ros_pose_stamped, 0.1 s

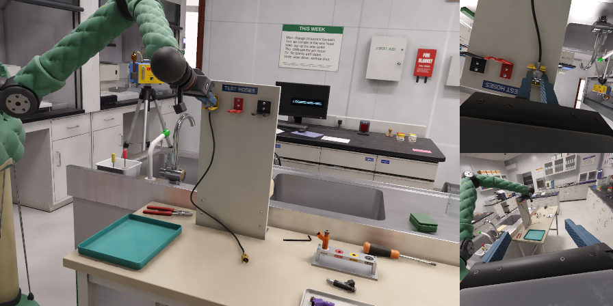R 510 -99 529, 28 96 -7, 96 -27 3, 110. L 561 823 423, -56 67 -48, -77 -64 0, 19. Camera 1641 528 559, -92 31 -25, 31 95 7
right_pose: {position: {x: 0.5103, y: -0.0990, z: 0.5289}, orientation: {x: -0.578, y: -0.450, z: -0.551, w: 0.400}}
right_gripper: {position: 0.1100}
left_pose: {position: {x: 0.5610, y: 0.8229, z: 0.4228}, orientation: {x: -0.780, y: 0.363, z: 0.461, w: 0.217}}
left_gripper: {position: 0.0185}

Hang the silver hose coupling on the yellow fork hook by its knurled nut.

right_pose: {position: {x: 0.5106, y: -0.0984, z: 0.5289}, orientation: {x: -0.577, y: -0.450, z: -0.551, w: 0.401}}
left_pose: {position: {x: 0.5579, y: 0.8254, z: 0.4173}, orientation: {x: -0.780, y: 0.363, z: 0.462, w: 0.217}}
left_gripper: {position: 0.0000}
